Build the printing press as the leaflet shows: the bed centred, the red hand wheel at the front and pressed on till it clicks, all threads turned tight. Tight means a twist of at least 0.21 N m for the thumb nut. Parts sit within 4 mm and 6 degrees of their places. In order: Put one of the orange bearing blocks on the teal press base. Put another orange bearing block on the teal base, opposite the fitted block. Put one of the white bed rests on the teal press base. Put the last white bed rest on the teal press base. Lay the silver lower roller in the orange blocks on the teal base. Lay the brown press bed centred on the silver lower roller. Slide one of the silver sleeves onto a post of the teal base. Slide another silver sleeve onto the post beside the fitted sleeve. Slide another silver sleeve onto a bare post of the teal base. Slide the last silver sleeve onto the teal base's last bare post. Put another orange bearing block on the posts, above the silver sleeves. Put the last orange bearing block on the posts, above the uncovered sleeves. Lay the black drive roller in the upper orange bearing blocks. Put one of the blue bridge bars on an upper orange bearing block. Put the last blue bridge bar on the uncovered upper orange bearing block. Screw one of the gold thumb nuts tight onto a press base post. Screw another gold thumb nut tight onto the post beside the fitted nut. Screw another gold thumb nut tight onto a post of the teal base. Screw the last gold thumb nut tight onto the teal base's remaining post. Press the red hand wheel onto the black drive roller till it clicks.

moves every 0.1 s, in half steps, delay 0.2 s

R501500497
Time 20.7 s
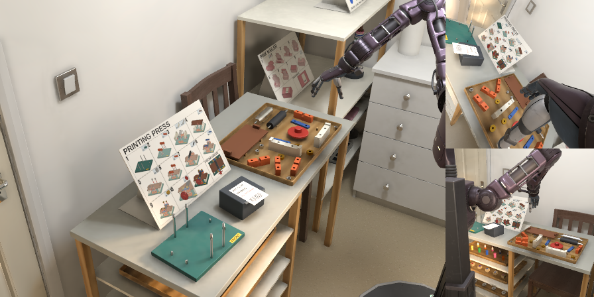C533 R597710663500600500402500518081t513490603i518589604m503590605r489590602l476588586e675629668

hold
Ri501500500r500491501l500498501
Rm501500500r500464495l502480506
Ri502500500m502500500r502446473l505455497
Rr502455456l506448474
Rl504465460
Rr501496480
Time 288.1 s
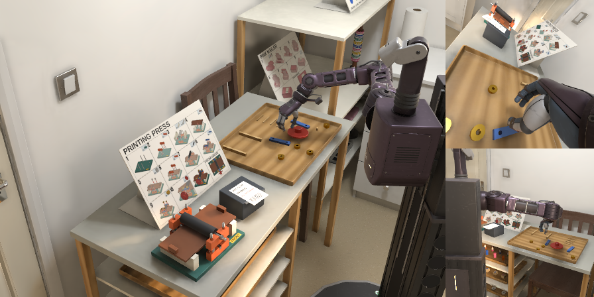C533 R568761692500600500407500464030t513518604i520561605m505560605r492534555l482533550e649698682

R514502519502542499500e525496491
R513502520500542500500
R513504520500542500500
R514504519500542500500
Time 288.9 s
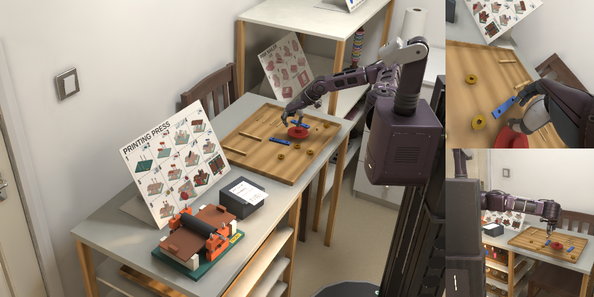C533 R574762701500600500402500520031t513517604i520561605m505561605r492534555l482533550e657695680

R513504520500542500500
R514504519500544500500
R514504519500544500500
R514504519500544500500
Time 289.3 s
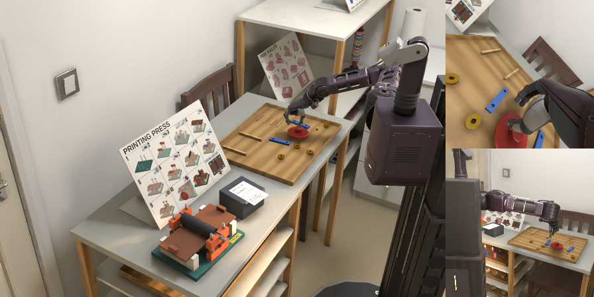C533 R576763705500600500411500546031t513517604i520561605m505561605r492534555l482533550e659696679

R514504519500542500500
R512504519500542500500e499520498
R512504519500542500500
R513504520500542500500
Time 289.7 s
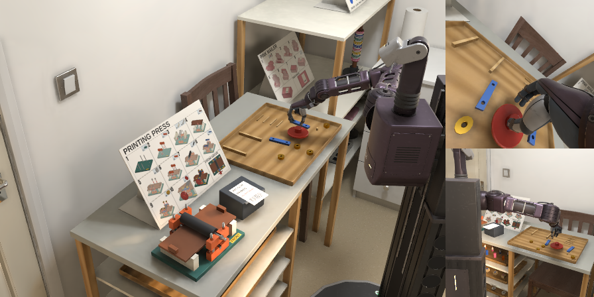C533 R579764709500600500425500567031t513517604i520561605m505561605r492534555l482533550e659698679

R514504519502542499500
R513504520501542497500
R513504520499542498500
R513504520500542500500
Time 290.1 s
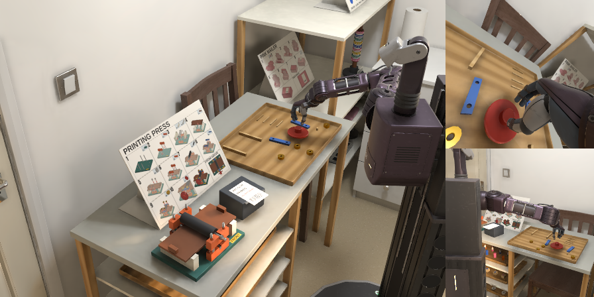C533 R582765713500600500447500585031t513517604i520561605m505561605r492534555l482533550e659701679

R514504519500542500500e484510505
R514502519500542500500e481502507
R514504519500542500500e472484512
R514504519502544499500e467470516
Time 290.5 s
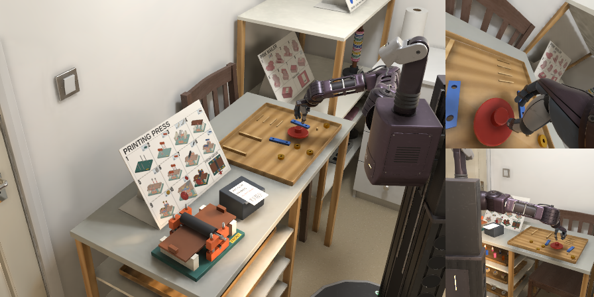C533 R585766718500600500476500597031t513517604i520561605m505561605r492534555l482533550e655702680

R513504520501542497500e463468516
R513504520499542498500e462472514
R513506520500542500500e459476514
R513506520500544500500
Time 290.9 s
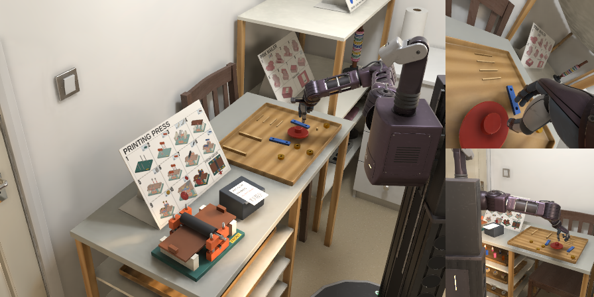C533 R587767722500600500501500600031t513517604i520561605m505561605r492534555l482533550e650698682

R514506522502542499500
R515506521502542499500e461492510
R514508519500540500500e462496507
R509504511500528500500
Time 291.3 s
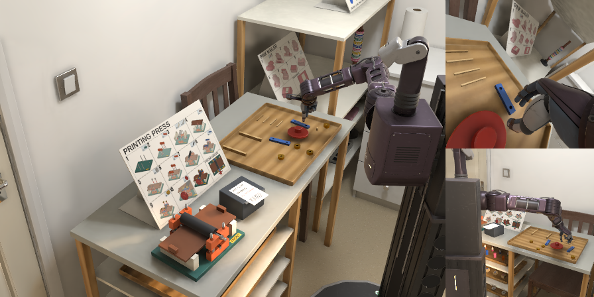C533 R590768726500600500529500596031t513517604i520561605m505561605r492534555l482533550e643695684

hold
hold
hold
R504504507500514500500
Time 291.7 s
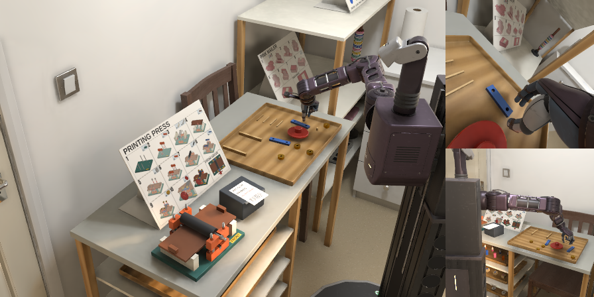C533 R591769728500600500544500590031t513517604i520561605m505561605r492534555l482533550e639694685

R508510514500528500500
R511514517500534500500
R510516513500530500500
R508514509502520499500
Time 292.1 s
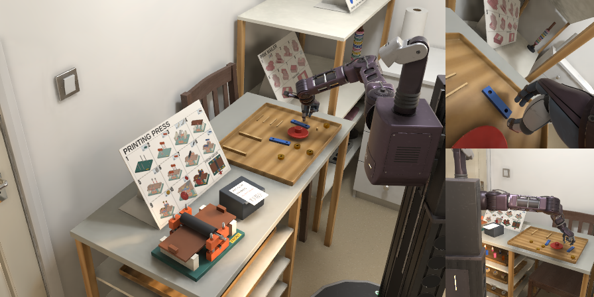C533 R592770730500600500554500584031t513517604i520561605m505561605r492534555l482533550e636694685

R505514504502512499500
R501508502
R500504500500502500500
hold
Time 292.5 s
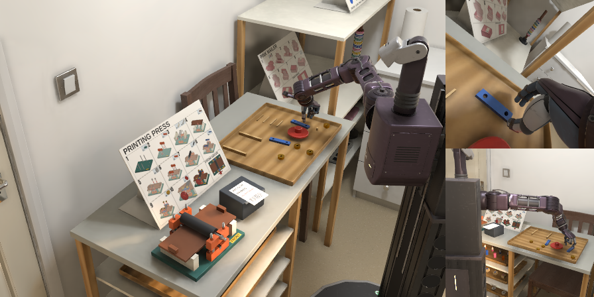C533 R594773732500600500564500577031t513517604i520561605m505561605r492534555l482533550e631695685

R501498497
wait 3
R499504498
R500510500499502498500
R500512500
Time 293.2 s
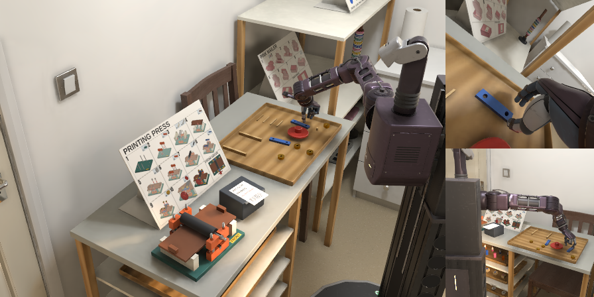C533 R594774732500600500564500577031t513517604i520561605m505561605r492534555l482533550e631695686

R499512498
R499518498
R501528497
R499528498
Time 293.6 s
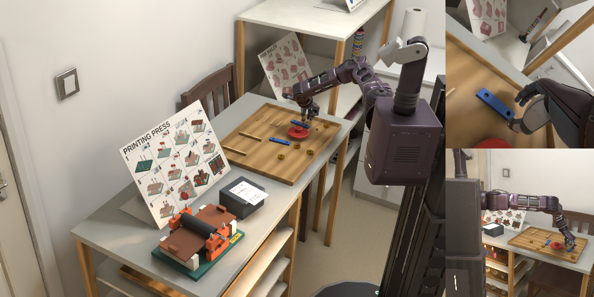C533 R594776732500600500565500576031t513517604i520561605m505561605r492534555l482533550e628695686

R499524498t500505500i500495500m500495500
R502514499
R501508497t500505500i500494500m500495500
Rt500504500i500495500m500495500
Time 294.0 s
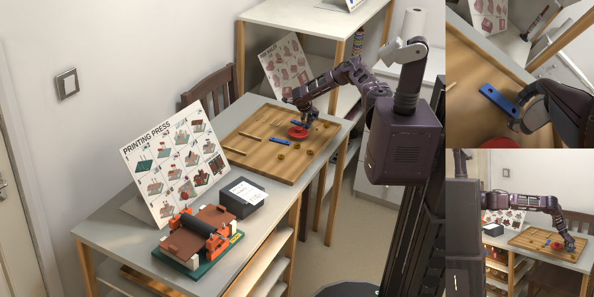C533 R594781732501600500565500576030t513518604i520560605m505560605r492534555l482533550e625696685

Rt500504500i500496500m500496500
R499500498
Rt500502499m500499499
Rt500506498i500496498m500497498r500500499l500500499
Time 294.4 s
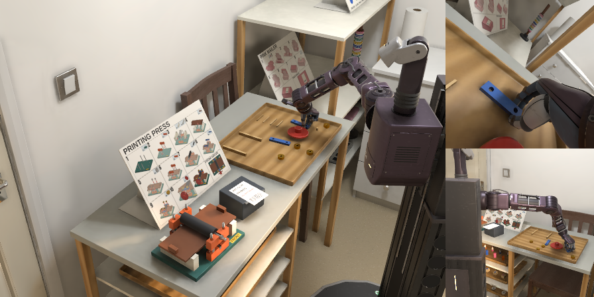C533 R594782732501600500565500576018t513523604i520554606m505554605r492534555l482533550e624696685

Rt501511497i499494498m500495498r500500497l501500498
hold
Rt501511497l501500498
Ri499494498m499495498r500500498l501500498
R501488497r500500498
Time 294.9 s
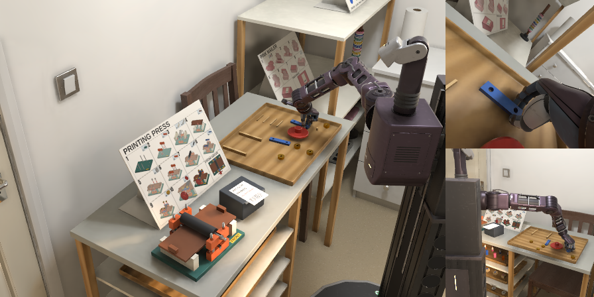C533 R594782732501600500565500576016t513524604i520553605m506553605r492534553l483533548e624696685

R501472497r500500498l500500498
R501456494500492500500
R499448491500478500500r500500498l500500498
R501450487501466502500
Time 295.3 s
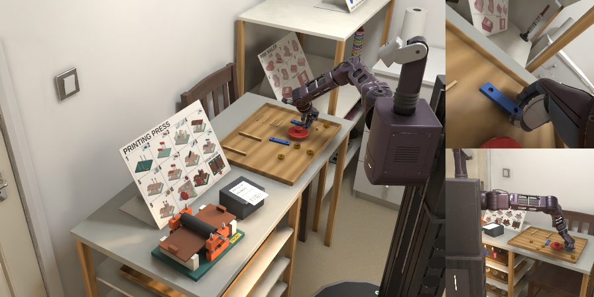C533 R594780732501600500565500576016t513524604i520553605m505553605r492533551l483533546e626696685

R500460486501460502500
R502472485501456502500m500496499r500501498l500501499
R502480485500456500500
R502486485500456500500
